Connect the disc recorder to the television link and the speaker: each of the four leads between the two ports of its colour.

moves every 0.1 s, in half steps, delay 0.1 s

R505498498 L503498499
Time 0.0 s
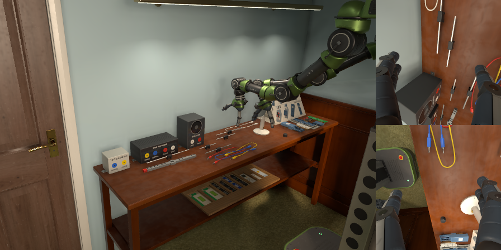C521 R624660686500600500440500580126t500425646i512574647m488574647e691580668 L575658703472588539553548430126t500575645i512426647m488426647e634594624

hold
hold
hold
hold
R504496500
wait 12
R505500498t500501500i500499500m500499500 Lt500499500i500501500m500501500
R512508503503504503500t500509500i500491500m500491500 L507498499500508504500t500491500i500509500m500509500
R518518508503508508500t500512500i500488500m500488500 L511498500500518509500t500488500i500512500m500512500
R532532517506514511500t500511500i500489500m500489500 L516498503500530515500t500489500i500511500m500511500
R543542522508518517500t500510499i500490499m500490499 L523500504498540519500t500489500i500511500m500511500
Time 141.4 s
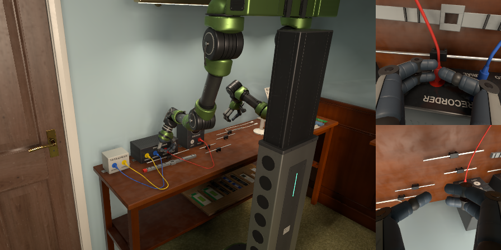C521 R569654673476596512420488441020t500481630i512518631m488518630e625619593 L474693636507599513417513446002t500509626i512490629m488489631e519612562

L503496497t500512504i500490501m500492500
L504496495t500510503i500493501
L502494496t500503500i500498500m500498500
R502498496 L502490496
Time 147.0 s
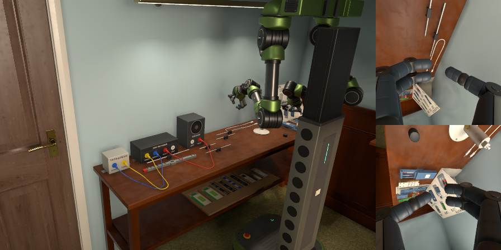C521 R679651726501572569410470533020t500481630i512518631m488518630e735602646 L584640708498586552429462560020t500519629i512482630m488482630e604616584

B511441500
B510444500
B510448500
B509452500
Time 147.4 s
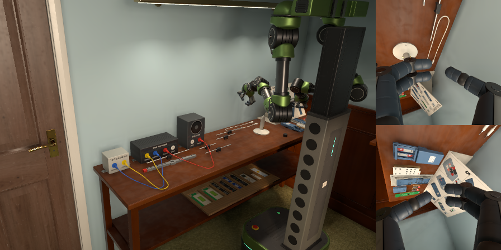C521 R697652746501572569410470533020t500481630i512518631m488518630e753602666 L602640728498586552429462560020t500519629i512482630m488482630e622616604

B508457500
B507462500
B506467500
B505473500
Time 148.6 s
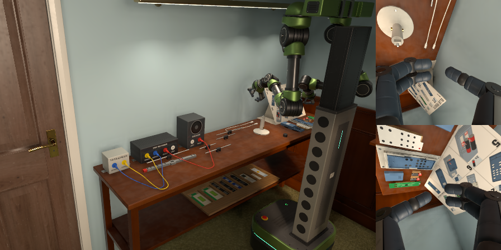C521 R717651769501572569410470533020t500481630i512518631m488518630e773602689 L622640751498586551430462560020t500519629i512482630m488482630e642616627

L536570576471512502500
L544588592462514502500
L549602599456516504500
L551614596454516505500
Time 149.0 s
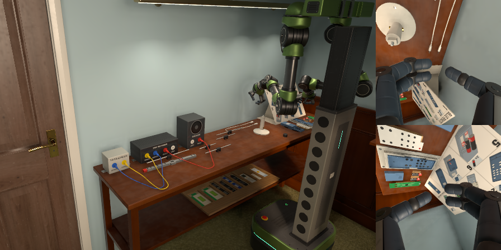C521 R717651769501572569410470533020t500481630i512518631m488518630e773602689 L627651761500592538434471569020t500519629i512482630m488482630e641619643

L548622583455516506500
L537628568461514504500
L524630553468512503500
L512626536479508502500
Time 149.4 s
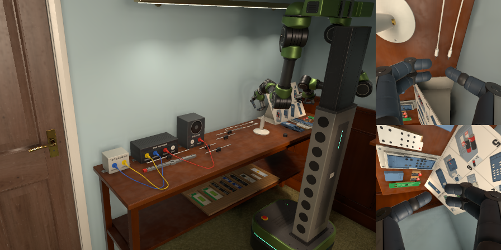C521 R717651769501572569410470533020t500481630i512518631m488518630e773602689 L635671776499599514441488580020t500519629i512482630m488482630e641617668

L503614523488506501500
L500596509
L498574499
L500546496
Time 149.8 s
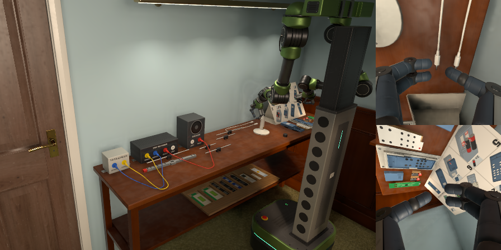C521 R717652769501572569410470533020t500481630i512518631m488518630e773602689 L637690781498600504444496583020t500519629i512482630m488482630e642614680

hold
hold
hold
hold
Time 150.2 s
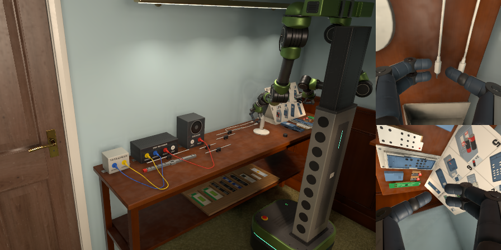C521 R717651769501572569410470533020t500481630i512518631m488518630e773602689 L637696781498600504445496583020t500519629i512482630m488482630e642613682

hold
L498504499
L498508499
L498512499
L500512500
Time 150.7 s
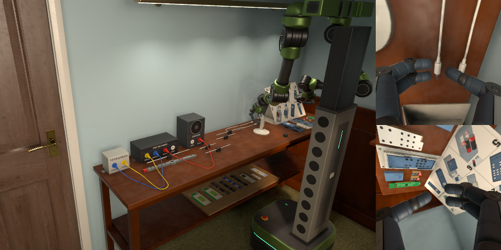C521 R717651769501572569410470533020t500481630i512518631m488518630e773602689 L637697781498600504445495583020t500519629i512482630m488482630e642613682

L500514500498498499500
L501514498
L499514497
L499514497
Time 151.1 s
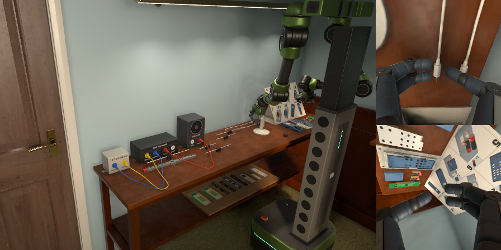C521 R717651769501572569410470533020t500481630i512518631m488518630e773602689 L637700781498600503444496583020t500519629i512482630m488482630e643613684

L499512497
L501512498
L501512498
L501514498
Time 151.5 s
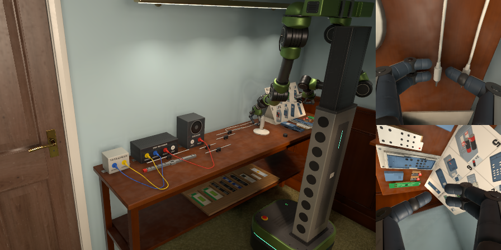C521 R717651769501572569410470533020t500481630i512518631m488518630e773602689 L636702781498600503444496583020t500519629i512482630m488482630e643612685

L499514497
L499498497
Li500500501
Lm500500501
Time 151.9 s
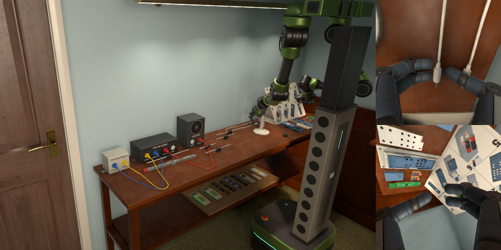C521 R717651769501572569410470533020t500481630i512518631m488518630e773602689 L636703781498600504444496583019t500519629i512482630m488482630e643612686

L501498498t500500501
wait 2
Lt500497500i500504500m500503500
Lt500495500i500505500m500505500
Lt500495500i500505500m500505500
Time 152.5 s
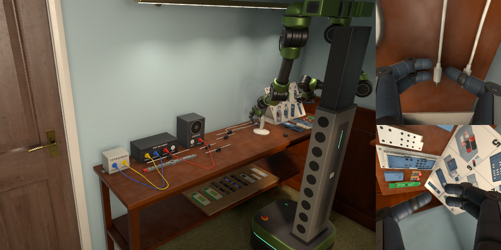C521 R717651769501572569410470533020t500481630i512518631m488518630e773602689 L637702781498600503444496583019t500519630i512482631m488483631e643612686

Lt500495500i500505500m500505500
Lt500495500i500505500m500505500
Lt500495500i500505500m500505500
Lt500501500i500503500m500500499
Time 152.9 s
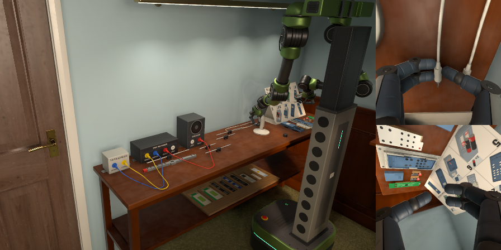C521 R717651769501572569410470533020t500481630i512518631m488518630e773602689 L637702781498600503444496583008t500513630i512488631m488488631e643612686

L499502497t500490493i500508495m500508495
Lt500480485i500515490m500516490
Lt500474477i500521485m500522485
Lt500476479
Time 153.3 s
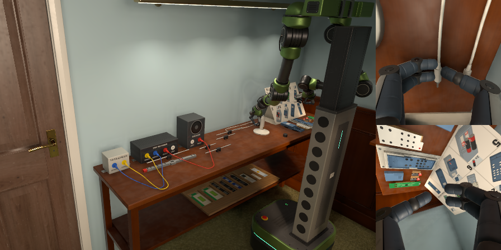C521 R717651769501572569410470533020t500481630i512518631m488518630e773602689 L637703781498600503444496583004t500511628i512491630m488489630e643612686

Lt500478481m500522486
Lt500480483
hold
hold
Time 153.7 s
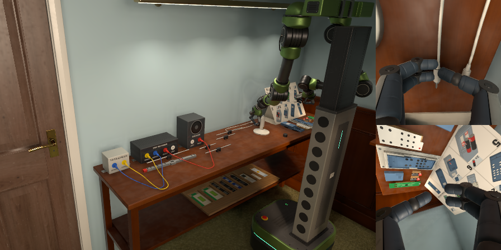C521 R717651769501572569410470533020t500481630i512518631m488518630e773602689 L637702781498600503444496583001t500508625i512491630m488488631e643612686

L501484498
L502464496
L498438490503500503500
L494418480503498508500
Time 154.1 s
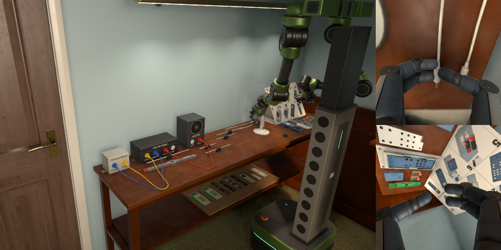C521 R717652769501572569410470533020t500481630i512518631m488518630e773602689 L637699781498600503444496583001t500508626i512491630m488488631e643612685

L485396469504494511500
L479380464505490513500
L472370465505490513500
L469366471508490512500
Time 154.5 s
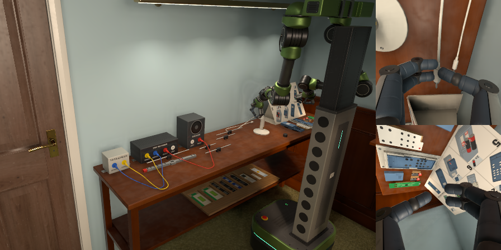C521 R717651769501572569410470533020t500481630i512518631m488518630e773602689 L634683777492600506441491581001t500508626i512491630m488488631e642616675

L470364475508490510500
L472364479508492510500
L475362482509492509500
L479362484510494507500
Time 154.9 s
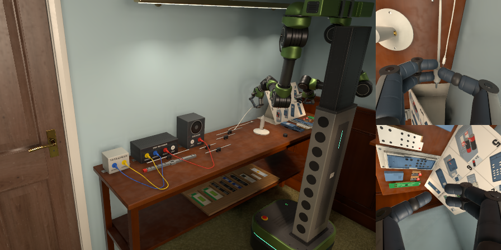C521 R717651769501572569410470533020t500481630i512518631m488518630e773602689 L629661773486598510438483577001t500508626i512491630m488488631e642617669

L482360487511494505500
L483360488511494505500
L486360492512494503500
L489360495513496501500
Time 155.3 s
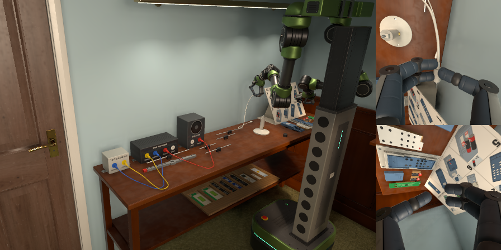C521 R717651769501572569410470533020t500481630i512518631m488518630e773602689 L626638772483597516436476573001t500508626i512491630m488488631e642617668

L495360498513498500500
L499360502513498500500
L505360504514500498500
L508360506517500497500
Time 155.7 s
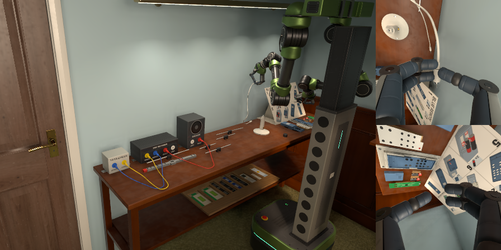C521 R717651769501572569410470533020t500481630i512518631m488518630e773602689 L625615772482596523435471570001t500508626i512491630m488488631e642616674

L512360508518502495500
L513360510516502494500
L515360511517504492500
L515362511517504492500
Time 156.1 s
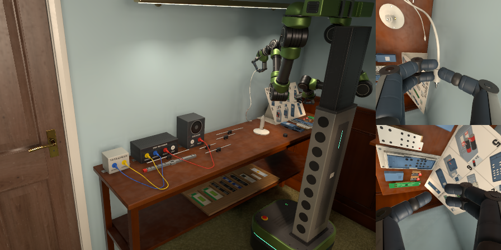C521 R717651769501572569410470533020t500481630i512518631m488518630e773602689 L627592774485593533435466568001t500508626i512491630m488488631e643612686

L515362511518504490500
L514362508518504489500
L515366505517504488500
L513374501516504490500
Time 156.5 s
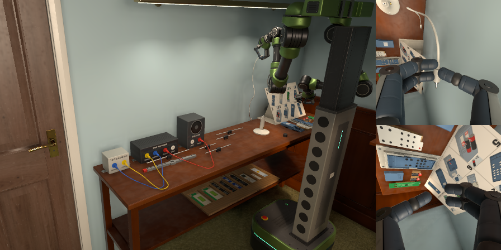C521 R717651769501572569410470533020t500481630i512518631m488518630e773602689 L630569777491590542435463566001t500508626i512491630m488488631e644604702

L513386500516506490500
L512400499513506491500
L511414496510504492500
L508426497510502493500
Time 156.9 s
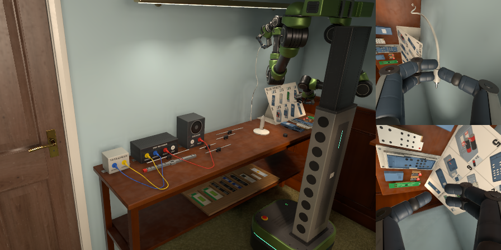C521 R717652769501572569410470533020t500481630i512518631m488518630e773602689 L632551778498587549434462565001t500508626i512491630m488488631e644593715

L506440496510502493500
L504454495
L502470495
hold
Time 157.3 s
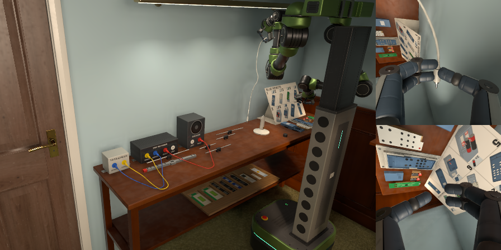C521 R717652769501572569410470533020t500481630i512518631m488518630e773602689 L633541778501585553434461564001t500508626i512491630m488488631e644586722

hold
hold
hold
hold
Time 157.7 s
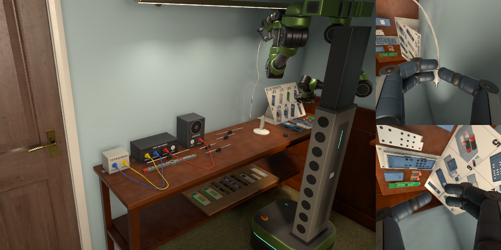C521 R717652769501572569410470533020t500481630i512518631m488518630e773602689 L633540778501585553434461564001t500508626i512491630m488488631e644585723

hold
L498498495
L499498493
hold
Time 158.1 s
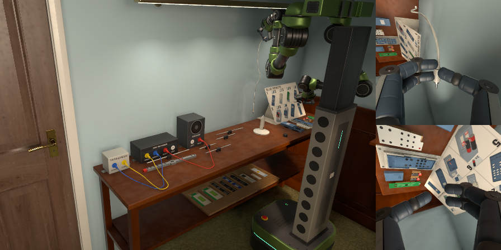C521 R717652769501572569410470533020t500481630i512518631m488518630e773602689 L633540778501585553434461564001t500508626i512491630m488488631e644585723

hold
hold
hold
hold
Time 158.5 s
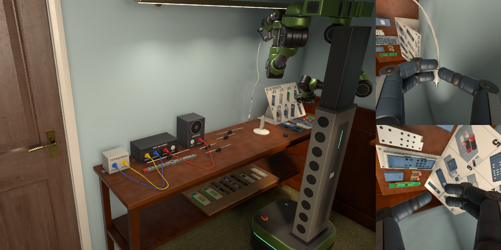C521 R717652769501572569410470533020t500481630i512518631m488518630e773602689 L633540777501585553434461564001t500508626i512491630m488488631e643585723

hold
hold
hold
hold
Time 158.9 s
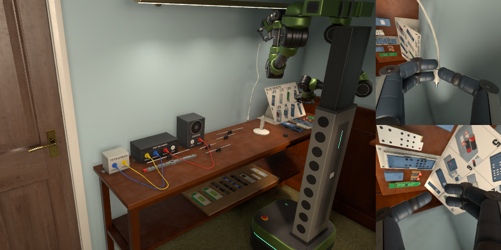C521 R717652769501572569410470533020t500481630i512518631m488518630e773602689 L633540777501585553434461564001t500508626i512491630m488488631e643585723

hold
hold
hold
hold
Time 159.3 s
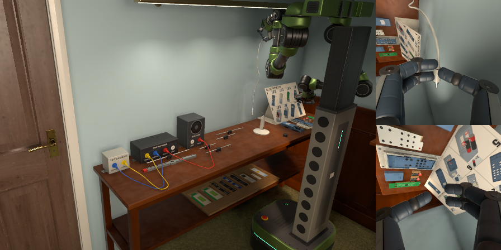C521 R717652769501572569410470533020t500481630i512518631m488518630e773602689 L633540777501585553434461564001t500508626i512491630m488488631e643585723

hold
hold
hold
hold
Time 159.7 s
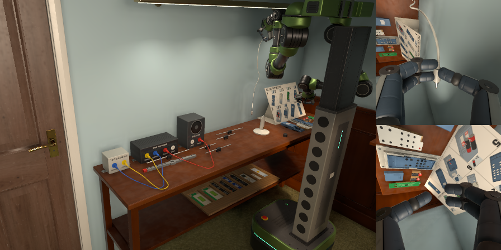C521 R717652769501572569410470533020t500481630i512518631m488518630e773602689 L633540777501585553434461564001t500508626i512491630m488488631e643585723

hold
hold
hold
hold
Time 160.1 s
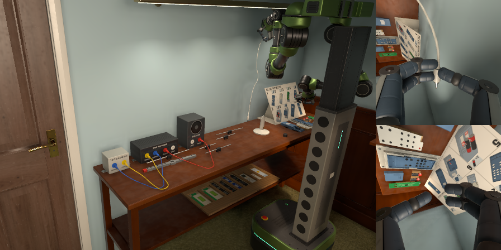C521 R717652769501572569410470533020t500481630i512518631m488518630e773602689 L633540777501585553434461564001t500508626i512491630m488488631e643585723

hold
hold
hold
hold
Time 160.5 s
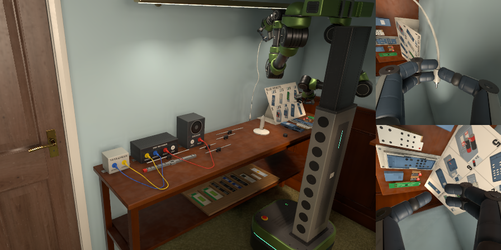C521 R717652769501572569410470533020t500481630i512518631m488518630e773602689 L633540777501585553434461564001t500508626i512491630m488488631e643585723

hold
hold
hold
hold
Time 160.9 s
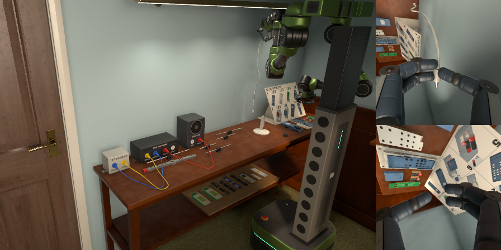C521 R717652769501572569410470533020t500481630i512518631m488518630e773602689 L633540777501585553434461564001t500508626i512491630m488488631e643585723

hold
hold
hold
hold
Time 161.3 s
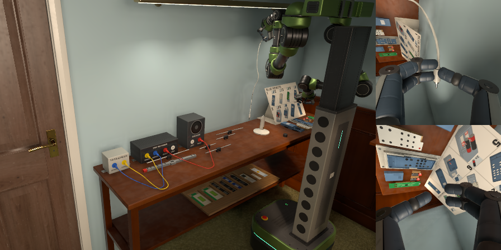C521 R717652769501572569410470533020t500481630i512518631m488518630e773602689 L633540777501585553434461564001t500508626i512491630m488488631e643585723

hold
hold
hold
hold
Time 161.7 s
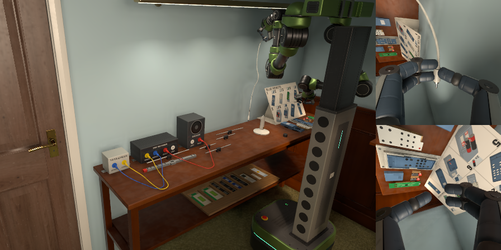C521 R717652769501572569410470533020t500481630i512518631m488518630e773602689 L633540777501585553434461564001t500508626i512491630m488488631e643585723

hold
hold
hold
hold
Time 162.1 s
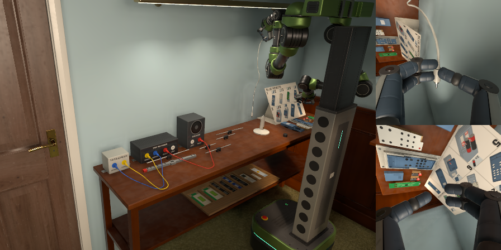C521 R717652769501572569410470533020t500481630i512518631m488518630e773602689 L633540777501585553434461564001t500508626i512491630m488488631e643585723

hold
hold
hold
B498500501
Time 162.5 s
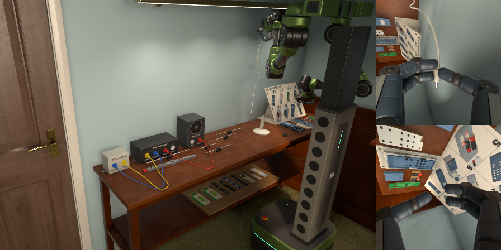C521 R717652769501572569410470533020t500481630i512518631m488518630e773602689 L633540777501585553434461564001t500508626i512491630m488488631e643585723

B491503504
L501496494 B478507509
B464510515
B453513520
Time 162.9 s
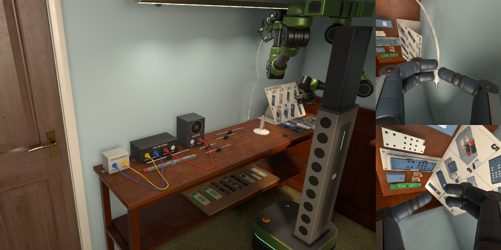C521 R717652765500573569410470531020t500481630i512518631m488518630e775602686 L633541772501585553432462563001t500508626i512491630m488488631e645585718

B446515523
B443516524
B444515523
B450514521
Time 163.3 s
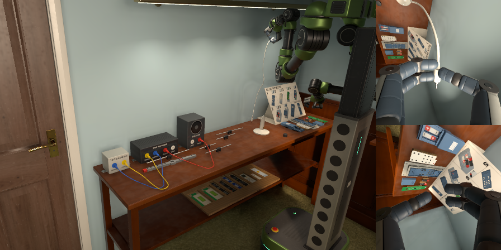C521 R721651741495572569408470524020t500481630i512518631m488518630e783601670 L637539741497584554428461557001t500508626i512491630m488488631e651585693

B458512518
B469509514
B482505508
hold
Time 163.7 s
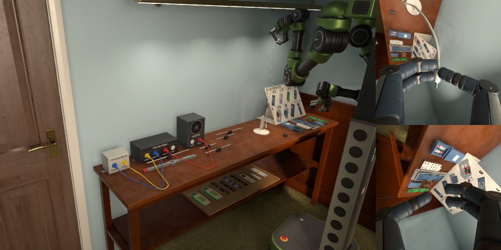C521 R724651726491572569407470520020t500481630i512518631m488518630e790602656 L640539722494584553425461554001t500508626i512491630m488488631e657585672

hold
hold
hold
hold
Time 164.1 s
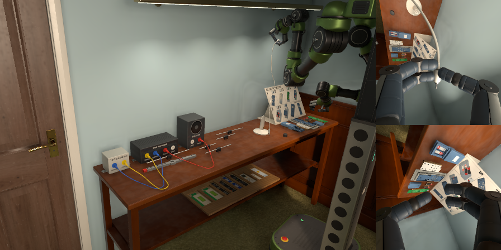C521 R723652727491572568407470520020t500481630i512518631m488518630e790602655 L639540724494585553425461554001t500508626i512491630m488488631e657585671

hold
hold
hold
hold
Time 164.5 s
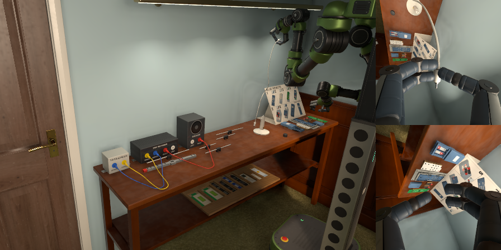C521 R724651726491572569407470520020t500481630i512518631m488518630e791602655 L640540722494584553425461554001t500508626i512491630m488488631e658585671

hold
hold
hold
hold
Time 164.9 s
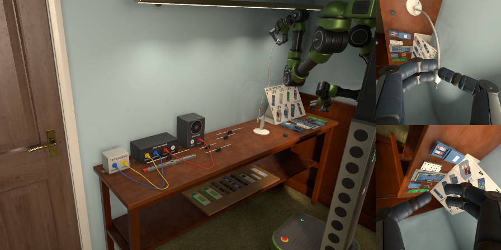C521 R724652727491572568407470520020t500481630i512518631m488518630e790602655 L639540723494585553425461554001t500508626i512491630m488488631e658585671

hold
R492498499499500502500 L489508491497496503500
R480500500498502505500 L476520485493492506500
R470502499497504512500 L464536473488488508500
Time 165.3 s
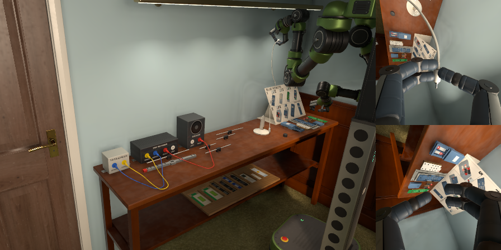C521 R723651727491572568407469520020t500481630i512518631m488518630e790602655 L639541722493585552425461553001t500508626i512491630m488488631e657585670

R464504497495504515500 L457548463484484510500
R459506494493506516500 L450562451480480511500
R455506493492506518500 L444570444475478511500
R451506491491506520500 L440576440472478509500
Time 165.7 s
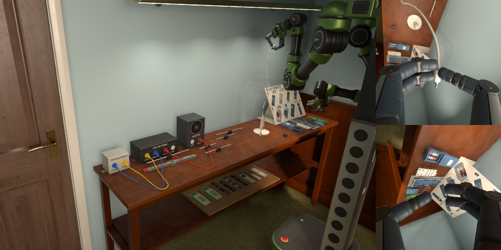C521 R717652727487574566410463524020t500481630i512518631m488518630e787604656 L631549717484589543422461550001t500508626i512491630m488488631e657590666

R451506491490506522500 L438578439471478506500
R451506493491506520500 L437578436472480505500
R452506494491508520500 L437580436473482501500
R453506492491508520500 L438580434477482498500
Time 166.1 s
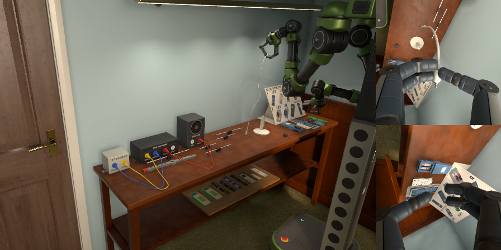C521 R709654726481575563416454529020t500481630i512518631m488518630e783607658 L621562707476594526418466546001t500508626i512491630m488488631e654597658

R455506493492506518500 L438580434478484495500
R455506493492506518500 L438578432481486494500
R455506493490506517500 L440578433484486493500
R457506494490506517500 L440578433485488493500
